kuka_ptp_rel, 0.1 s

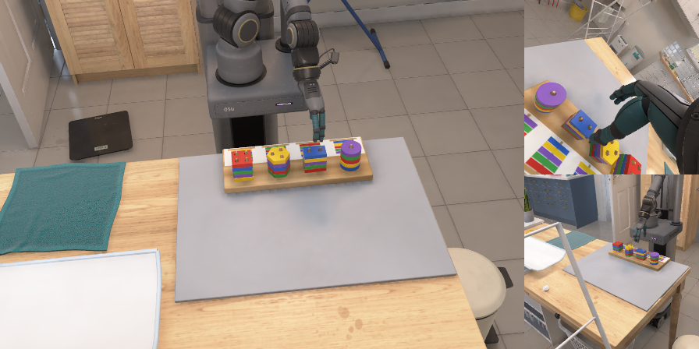R joints -124 21 -100 130 14 20 16, 413 165 923, 0 0 -100, 100 4 0, 70, tips 13 -2 105, 18 81 106, 4 81 106. Torso joints 492. Base. Camera 1455 -11 1813, -71 3 -70, 9 99 -5

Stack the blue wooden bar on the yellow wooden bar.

END
